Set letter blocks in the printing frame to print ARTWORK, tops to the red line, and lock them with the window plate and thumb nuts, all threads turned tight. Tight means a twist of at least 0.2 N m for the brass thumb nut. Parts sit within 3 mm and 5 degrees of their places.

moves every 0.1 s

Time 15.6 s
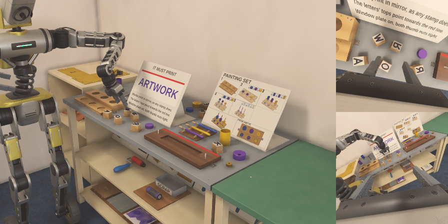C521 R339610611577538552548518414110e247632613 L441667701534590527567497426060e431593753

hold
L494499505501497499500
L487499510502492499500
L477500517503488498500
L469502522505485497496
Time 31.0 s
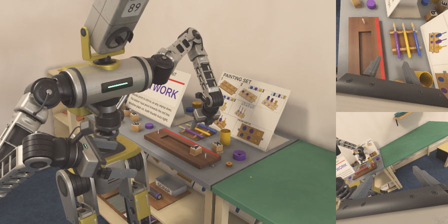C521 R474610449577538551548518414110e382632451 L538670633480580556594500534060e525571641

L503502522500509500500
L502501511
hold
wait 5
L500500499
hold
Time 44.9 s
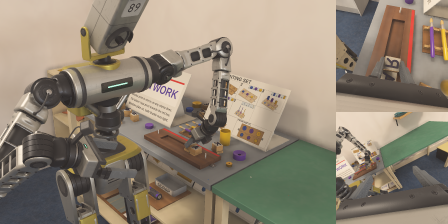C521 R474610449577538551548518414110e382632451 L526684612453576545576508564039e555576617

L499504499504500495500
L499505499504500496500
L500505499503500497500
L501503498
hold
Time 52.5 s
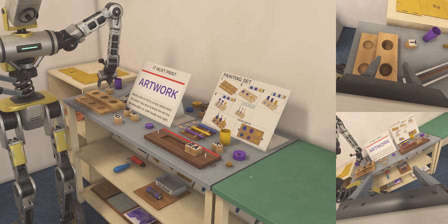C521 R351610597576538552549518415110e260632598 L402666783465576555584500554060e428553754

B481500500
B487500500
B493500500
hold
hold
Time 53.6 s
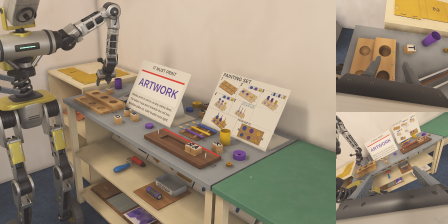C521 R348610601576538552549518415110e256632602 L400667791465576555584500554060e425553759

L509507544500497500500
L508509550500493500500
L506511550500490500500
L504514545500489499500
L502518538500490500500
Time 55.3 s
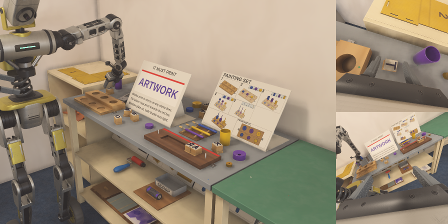C521 R348610601576538552549518415110e256632602 L404681823455576546572500570060e424571772

L499506500
L500506500
L500506500
L500506500
L500506500
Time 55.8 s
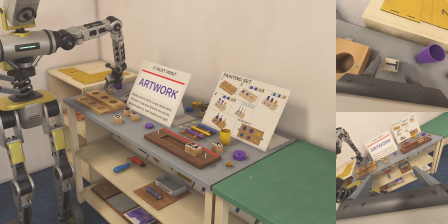C521 R348610601576538552549518415110e256632602 L404684823455576546572500570060e424574773

L500506500
L500506500
L500506500
L500505500
L500505500
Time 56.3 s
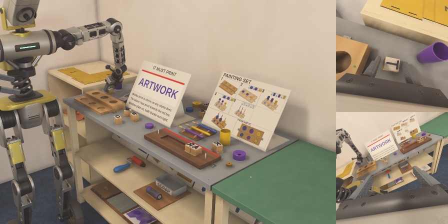C521 R348610601576538552549518415110e256632602 L403687823455576546572500570060e424577774

L500506500
L500505500
hold
hold
L501500500500500500460
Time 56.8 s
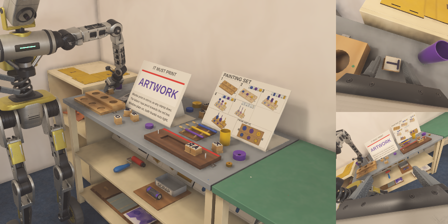C521 R348610601576538552549518415110e256632602 L403688823455576546572500570060e424578774

L500500500500500500460
L500500500500500500460
L500500500500500500490
L500500500500500500490
L500500500500500500490
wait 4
L500490500
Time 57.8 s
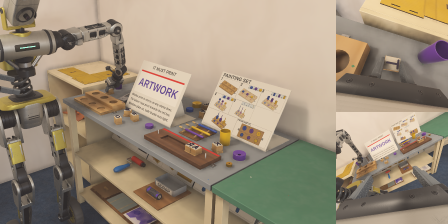C521 R348610601576538552549518415110e256632602 L404688823455576546572500570039e424578774

L500478499
L500466496
L500460490500501500500
L500467477500503500500
L500479464500506501500
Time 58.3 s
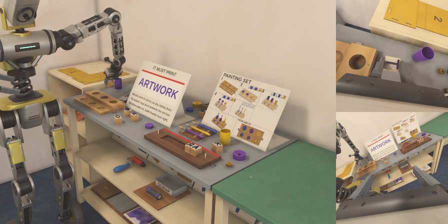C521 R348610601576538552549518415110e256632602 L404671816457577548574499567039e423562769

L498488455500508501500
L494493451500508500500
L490496451499508500500
L488496456499508500500
L489497466500506500500
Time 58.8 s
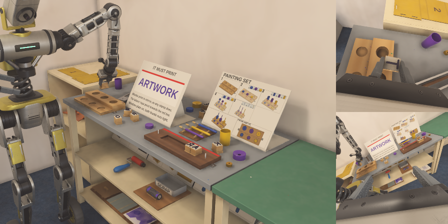C521 R348610601576538552549518415110e256632602 L400668793464577553583500556039e425554759

L491498477500504500500
L495499489
L498500497
hold
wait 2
B503500500
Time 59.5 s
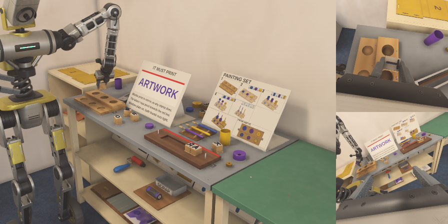C521 R348610601576538552549518415110e256632602 L398667787466577555585500553039e425554758

B509500500
B515500500
B521500500
B527500500
B533500499
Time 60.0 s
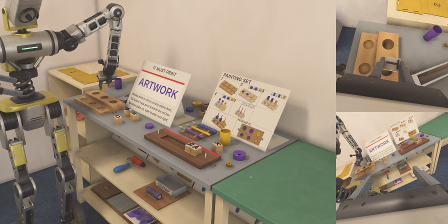C521 R352610595576538552549518415110e262632595 L402667782466577554585500553039e431554752

B538500499
B544500500
B549500500
B553500499
B557500499
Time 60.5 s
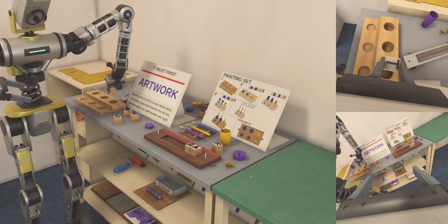C521 R369610575577538552549518414110e277632577 L419667762466577555585500553039e447554733

B560500500
B564500500
B567500499
B570500499
B572500499
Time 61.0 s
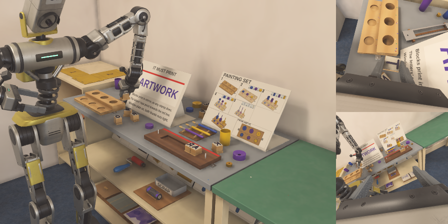C521 R388610552577538551548518414110e299632551 L439667738466577555585500552039e469554706

B573500499
B574500499
B575500499
B575500499
B574500500
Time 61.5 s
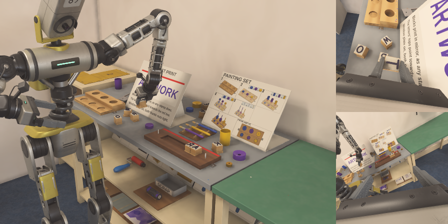C521 R413610521577538551548518414110e324632520 L465667707467577555585500552039e495554675

B573500500
L500500500 B571500499
B569500499
B567500499
B564500499
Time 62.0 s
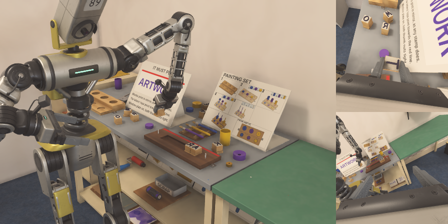C521 R440610489577538551548518414110e348632491 L492667674467577555585500552039e519554646

B560500499
B556500500
B552500500
B547500500
B542500499
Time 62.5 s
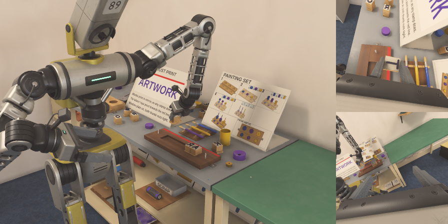C521 R459610466577538551548518414110e367632469 L511667651467577555586500552039e538554623

B537500499
B532500500
B526500500
B520500500
B514500500
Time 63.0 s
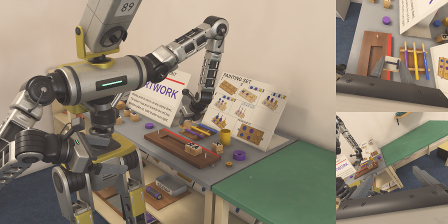C521 R469610453577538551548518414110e377632456 L522667639467577555586500552039e549554610

B508500500
hold
hold
hold
hold
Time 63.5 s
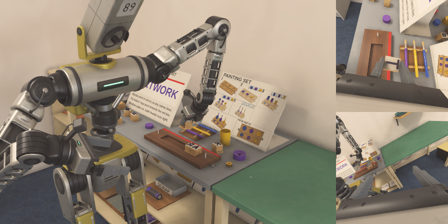C521 R470610452577538551548518414110e378632455 L523667638467577555586500552039e550554609

hold
L498499490500498500500
L496500479500496500500
L493502468500493500500
L490507463500490501500
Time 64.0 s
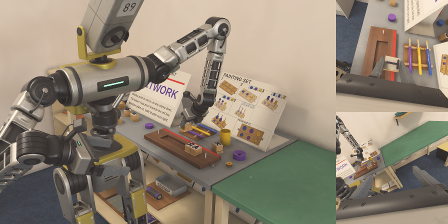C521 R470610452577538551548518414110e378632455 L522667632465577554583500555039e550555609

L491520470500491500500
L494531481500494500500
L497531492
L499525498
L500514500
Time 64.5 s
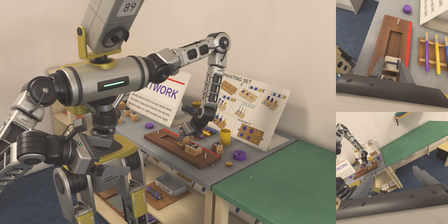C521 R470610452577538551548518414110e378632455 L518681620458576550577500564039e552571617

hold
hold
hold
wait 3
L501500499499500501500
L503501497498500503500
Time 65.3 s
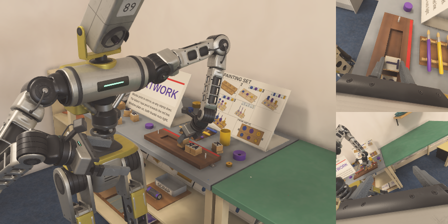C521 R470610452577538551548518414110e378632455 L518682620458577549577501564039e552573618

L505502496496500504500
L504502496496500505500
L503501497497500504500
L502503498
L501503500
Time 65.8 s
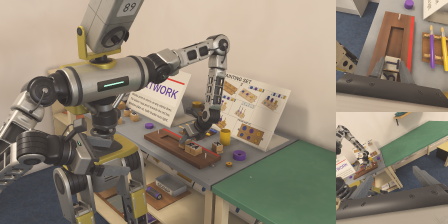C521 R470610452577538551548518414110e378632455 L520683619453576545576509564039e552573618

L501502502
L500501502501500499500
L499502500503500497500
L499504499504500495500
L500505499503500495500
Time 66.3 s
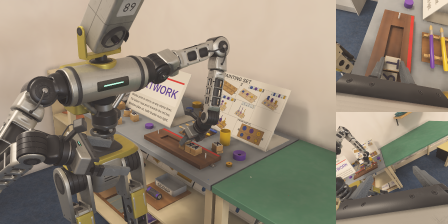C521 R470610452577538551548518414110e378632455 L520684619456576548577504564039e552575619

L500505499502500497500
L500504499
L500502498
hold
hold
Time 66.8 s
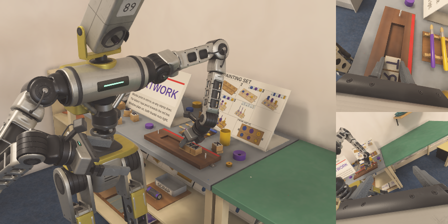C521 R470610452577538551548518414110e378632455 L520686618458577549577501564039e551578620

hold
L500500500500500500513
hold
hold
hold
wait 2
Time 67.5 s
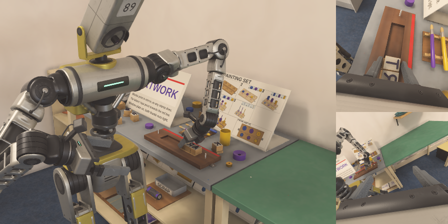C521 R470610452577538551548518414110e378632455 L520686618458577549577501564052e551578620

L500490501
L500478501
L500467503501501500500
L500462509501501500508
L499470524500502500500
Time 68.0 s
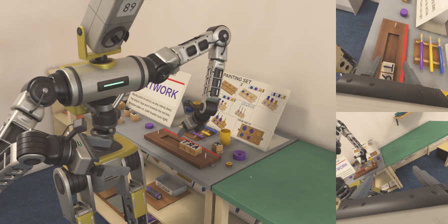C521 R470610452577538551548518414110e378632455 L520673620459576550578500563060e551563614

L498483538500504501500
L494494548501506501500
L489499553501507501500
L484501554501507500500
L479501553501507500500
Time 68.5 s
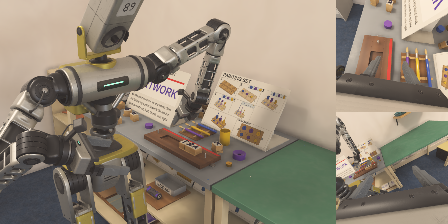C521 R470610452577538551548518414110e378632455 L514669648465575555584500554060e551557611

L474502549501506501500
L470502546501506501500
L466502543501507500500
L462501539501507500500
L458501534501507500500
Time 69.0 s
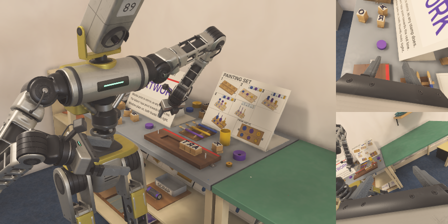C521 R470610452577538551548518414110e378632455 L496670671471574560590500544060e548567621

L456501531501508500500
L459502532501509500500
L465501536501509500500
L473501542501510501500
L477501547501511501500e485550511
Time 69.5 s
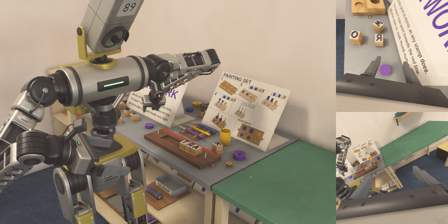C521 R470610452577538551548518414110e378632455 L478671691481573565596501527060e545591629

L477501549501512500500e474545517
L472499550501512500500e464540522
L469501546501512500500e458537521
L468501542502513500500
L464501539502513500500
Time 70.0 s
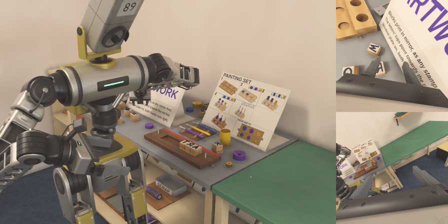C521 R470610452577538551548518414110e378632455 L464672713495573569600500507060e526612638

L462501535501512500500
L463506528501511499500
L468511521502509499500
L479516512502506500500
L490516506501503500500
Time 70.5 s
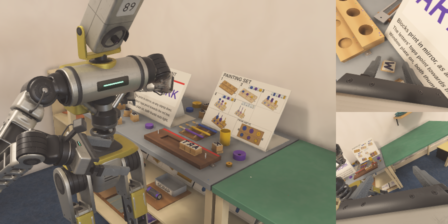C521 R470610452577538551548518414110e378632455 L446677726507572569599500490060e497621644

L498510502
hold
L501501500
hold
hold
hold
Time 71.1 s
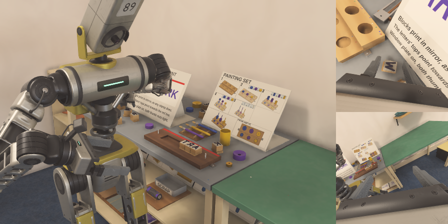C521 R470610452577538551548518414110e378632455 L445679726508572569599500489060e495622644

hold
L500501501
L500503501
L500505500
L500506500
L500506500
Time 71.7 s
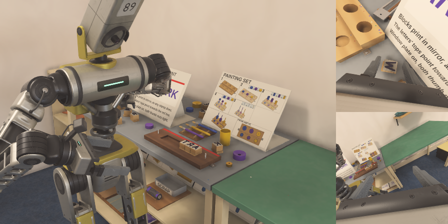C521 R470610452577538551548518414110e378632455 L446681727508572569599500489060e494622643

L499506500
L499506500
L500506500
L500506500
L500506500
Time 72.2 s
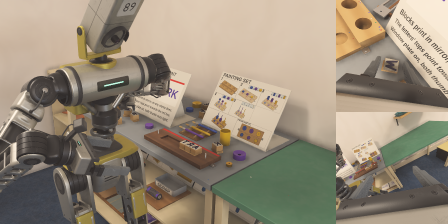C521 R470610452577538551548518414110e378632455 L445685727508572569599500489060e492623643

L500505500
L500505500
L500506500e498506497
L500506500
L500506500
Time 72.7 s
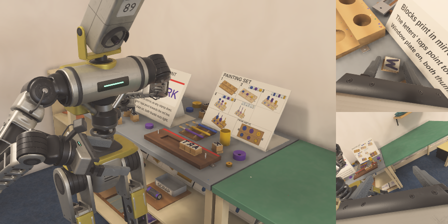C521 R470610452577538551548518414110e378632455 L445688727508572569599500489060e491625642

hold
hold
L500500499500500500460
L500500500500500500460
L501500500500500500460
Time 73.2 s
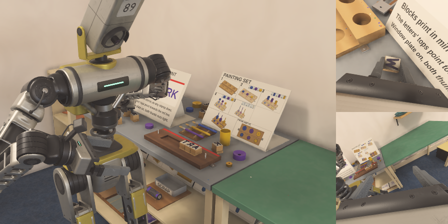C521 R470610452577538551548518414110e378632455 L445688727508572569599500489039e491626642

L500500500500500500490
L500500500500500500490
L500500500500500500490
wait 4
L500490500
L501478500
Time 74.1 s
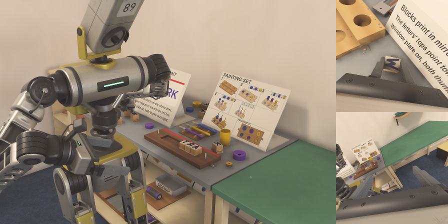C521 R470610452577538551548518414110e378632455 L445685727508572569599500489039e492625642

L503466499
L508462496500499500500
L521469490500496500500
L534483483500494500500
L541495476500493500500e557487488
